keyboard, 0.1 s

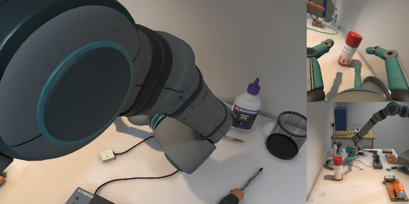R -56 464 582, -53 5 85, 85 8 53, 98, tips 0 -88 179, 33 19 179, -44 25 179. Camera 601, 4 69 72, 100 -6 0

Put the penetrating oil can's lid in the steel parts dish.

> a7 w13
